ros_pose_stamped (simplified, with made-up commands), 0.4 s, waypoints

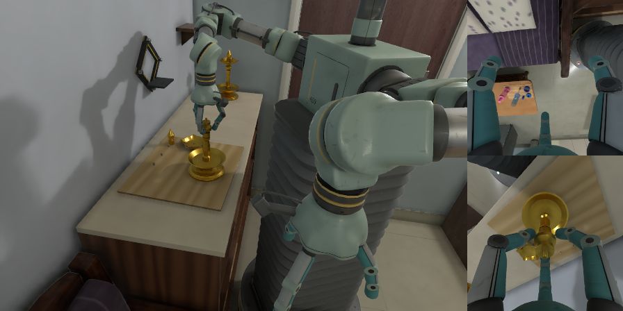R 397 -186 189, 0 0 -100, 100 -7 0, 39, tips 0 -26 147, 24 14 147, -24 14 147. L 358 446 253, 0 0 -100, 0 -100 0, 142, tips 0 82 147, 71 -41 147, -71 -41 147. Base. Camera 557 666 624, -25 -81 -53, -96 27 5
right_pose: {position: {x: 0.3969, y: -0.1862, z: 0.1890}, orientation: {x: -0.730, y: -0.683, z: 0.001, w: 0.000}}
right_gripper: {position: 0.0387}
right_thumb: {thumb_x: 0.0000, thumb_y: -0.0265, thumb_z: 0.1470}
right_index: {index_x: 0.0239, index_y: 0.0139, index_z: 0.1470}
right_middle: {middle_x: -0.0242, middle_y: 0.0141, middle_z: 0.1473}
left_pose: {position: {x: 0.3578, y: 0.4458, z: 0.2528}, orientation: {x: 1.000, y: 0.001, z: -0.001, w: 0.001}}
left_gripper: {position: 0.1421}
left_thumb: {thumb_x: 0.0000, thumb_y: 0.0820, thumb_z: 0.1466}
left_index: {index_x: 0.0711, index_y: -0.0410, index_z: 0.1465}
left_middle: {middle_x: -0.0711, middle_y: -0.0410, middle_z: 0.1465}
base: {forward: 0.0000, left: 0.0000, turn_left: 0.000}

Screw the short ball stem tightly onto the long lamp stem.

right_pose: {position: {x: 0.3968, y: -0.1868, z: 0.1886}, orientation: {x: -0.724, y: -0.689, z: 0.001, w: 0.000}}
right_gripper: {position: 0.0182}
right_thumb: {thumb_x: 0.0000, thumb_y: -0.0160, thumb_z: 0.1436}
right_index: {index_x: 0.0111, index_y: 0.0065, index_z: 0.1419}
right_middle: {middle_x: -0.0112, middle_y: 0.0062, middle_z: 0.1420}
left_pose: {position: {x: 0.3578, y: 0.4459, z: 0.2527}, orientation: {x: 1.000, y: 0.001, z: 0.000, w: 0.001}}
base: {forward: 0.0000, left: -0.0001, turn_left: 0.000}
